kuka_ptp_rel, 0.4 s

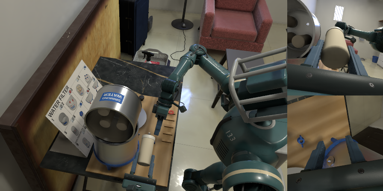R joints 98 50 -92 124 -81 57 -104, 389 -60 925, 11 53 -84, 3 84 54, 43. L joints 49 70 -59 108 8 58 -109, 408 161 1035, 0 -95 30, -100 -2 -5, 46. Torso joints 294. Base. Camera 333 682 1836, 12 -72 -69, -98 -20 3

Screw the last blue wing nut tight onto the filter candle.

R: PTP_REL {A1 -0.66, A2 -13.43, A3 -10.22, A4 -12.97, A5 -5.56, A6 17.71, A7 -3.31}
R: GRIP(37.7)
L: PTP_REL {A1 9.48, A2 -5.76, A3 0.82, A4 -10.88, A5 -5.46, A6 2.62, A7 9.43}
L: GRIP(36.4)
